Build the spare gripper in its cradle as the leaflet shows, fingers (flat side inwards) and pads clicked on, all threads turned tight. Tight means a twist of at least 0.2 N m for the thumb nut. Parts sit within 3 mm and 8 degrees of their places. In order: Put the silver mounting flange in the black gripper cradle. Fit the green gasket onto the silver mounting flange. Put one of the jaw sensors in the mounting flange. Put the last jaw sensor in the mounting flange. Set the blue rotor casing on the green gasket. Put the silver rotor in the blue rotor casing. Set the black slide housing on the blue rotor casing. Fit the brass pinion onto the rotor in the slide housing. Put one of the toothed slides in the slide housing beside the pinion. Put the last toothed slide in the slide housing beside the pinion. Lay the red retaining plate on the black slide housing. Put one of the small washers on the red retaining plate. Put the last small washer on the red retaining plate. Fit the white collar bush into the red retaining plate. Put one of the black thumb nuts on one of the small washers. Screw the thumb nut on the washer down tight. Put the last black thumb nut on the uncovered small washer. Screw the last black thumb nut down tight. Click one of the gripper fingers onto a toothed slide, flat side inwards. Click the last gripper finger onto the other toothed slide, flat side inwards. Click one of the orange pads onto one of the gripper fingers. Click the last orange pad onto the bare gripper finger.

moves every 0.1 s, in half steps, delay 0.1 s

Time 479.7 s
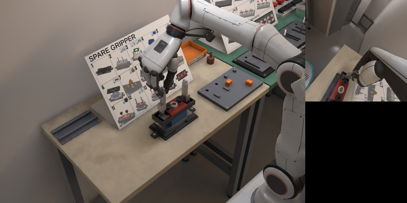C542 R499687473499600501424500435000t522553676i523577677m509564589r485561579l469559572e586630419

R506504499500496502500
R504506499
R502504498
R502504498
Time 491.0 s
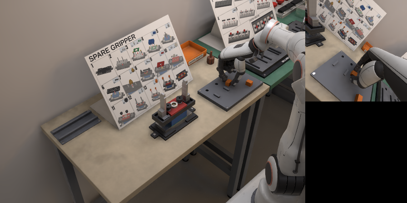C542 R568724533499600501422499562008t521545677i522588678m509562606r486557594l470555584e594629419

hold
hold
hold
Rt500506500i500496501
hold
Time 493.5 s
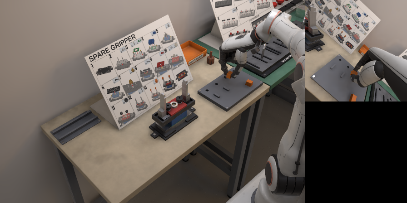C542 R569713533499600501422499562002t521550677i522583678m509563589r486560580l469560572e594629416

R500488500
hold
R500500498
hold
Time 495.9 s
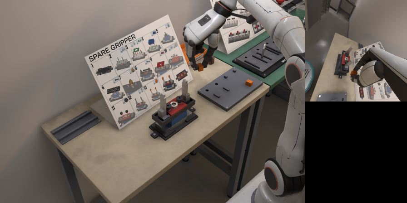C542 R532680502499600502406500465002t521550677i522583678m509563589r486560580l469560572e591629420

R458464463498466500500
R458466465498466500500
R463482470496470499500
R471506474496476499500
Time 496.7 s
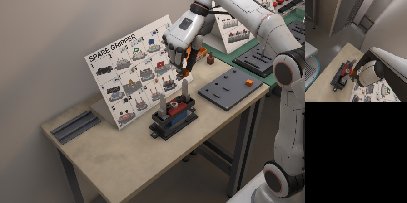C542 R519679491500600501425500433002t521550677i522583678m509563589r486560580l469560572e585631426

R502512498
R502504498
hold
hold
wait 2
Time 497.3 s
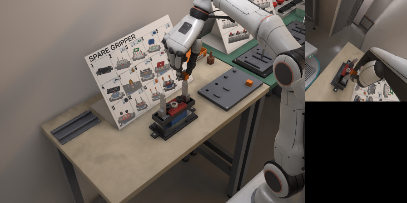C542 R519681491499600500425500434002t522550676i522583679m510564589r485561579l469560572e585631426

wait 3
R504500499500498500500
R506504499500494500500
R504506499500494500500
R502506500
R502504500
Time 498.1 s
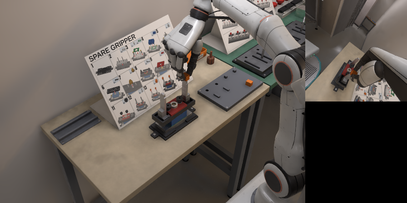C542 R520682491499600500427500431002t522550676i522583679m510564589r485561579l469560572e585631426

R502504498
R500504498t501514496r500501500
R500504498
R502506498
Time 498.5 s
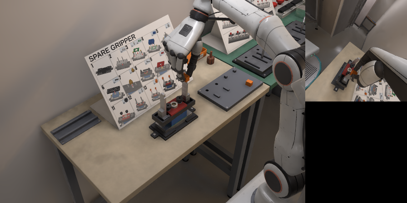C542 R520684491499600500427500431002t522550676i522583679m510564589r485561579l469560572e585631426

R502506498
R502506500
R502506500
R502506500
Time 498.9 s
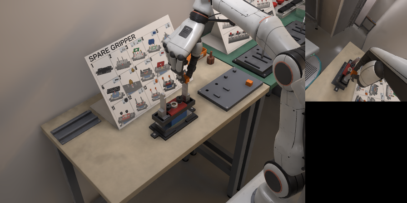C542 R520685491499600500427500431002t522550676i522583678m510564589r486561579l469560572e585631426

R502506498
R502504498
R500502498
hold
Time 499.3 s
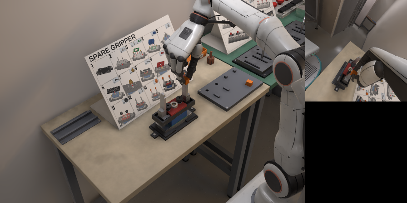C542 R520686491499600500427500431002t522550676i522583678m510564589r486561579l469560572e585631426

R502502498
hold
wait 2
R502502500t503522493i504478492m500500501r500500501
R502506500t504530489i506471488
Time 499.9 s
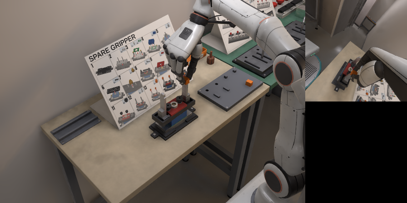C542 R520687491499600500427500431002t522550676i522583678m510564589r486561579l469560572e585631426

R502510500t504531488i506470487r499500500
R502512500i503469487m500500499r500500499
R502516498t499531488i495469486
R504518499t499531488i490469486
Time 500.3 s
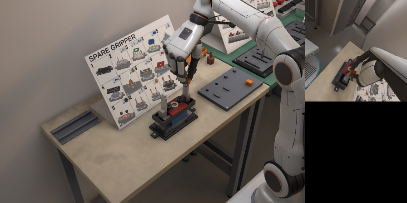C542 R520687491499600500427499432001t526550676i536582679m510564589r486561580l469560572e585631426

R502498498500500500500t501531488i495470486
R500496500500498500500
hold
hold
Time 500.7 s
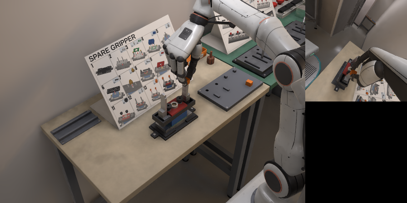C542 R520687491499600500427499432001t524551676i534582679m510564589r486561580l469559572e585631426

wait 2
R505498497500496500500
R505496497500494500500
R505496497500494500500
R502496498
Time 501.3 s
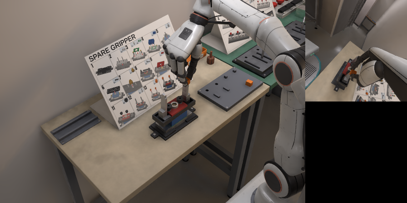C542 R520687491499600500427500432001t525550677i536582679m510564589r486561580l469559572e585631426

hold
hold
hold
R502498498500500500500t501531488i492469486
hold
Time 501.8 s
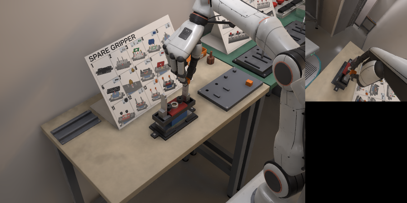C542 R520687491499600501428500431001t525550677i536582679m510564589r486561580l469559572e585631426

hold
Rt509531488i503469487
hold
R502498498
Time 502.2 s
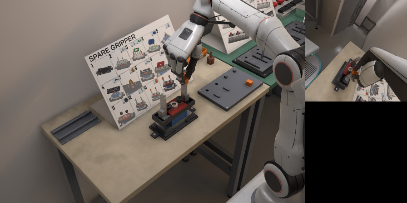C542 R520687491499600500428500431001t519551676i525583679m510564589r486561580l469559572e585631426

hold
hold
R502500498t502531488i494468486
Rt502525491i494470486
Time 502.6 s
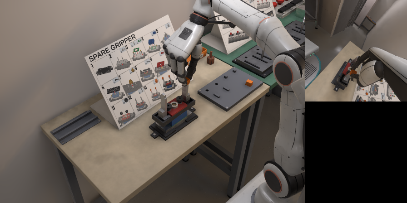C542 R520687491499600501427500431001t525551676i534583679m510564589r486561580l469559572e585631426

Rt502510497i498490496
Rt505500500i507500500
R502498500500500500500t505499500i508501501
Rt503498500i503501500
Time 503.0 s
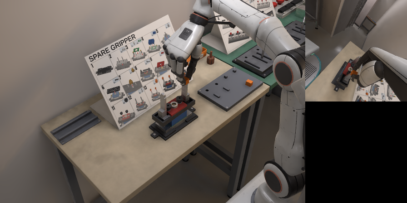C542 R520687491499600501428500431002t521550676i527583679m510564589r486561580l469559572e585631426

Rt502498500i502501500
Rt500498500i499502500m500499504r500499502l500499502
Ri498502500m500499505
Ri496501500m500499506r501498505l499500503
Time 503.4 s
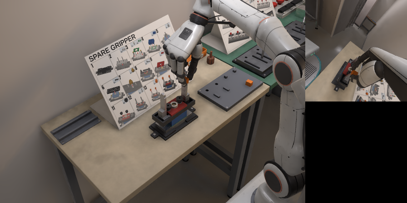C542 R520687491499600500428500431006t525547677i533586679m510564589r486561580l469559572e585631426

Rt498500500i495500499m499499508r500498506l500500504
R500498498i495500499m499500508l502498507
R500490498500498500500t498500500i494499499m499500508l501498504
R502480498m500500505r500500503l501499503
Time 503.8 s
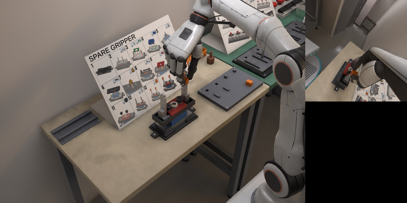C542 R520687491499600500428500431007t523546677i527587679m509562599r486558587l468558578e585631426

R502464498500498500500i497500500m500500503r500500503l500500502
R504452501500500500500m500500502
R509442504500508500500i499500500r500500503l500500502
R517444507500518500500r500500503
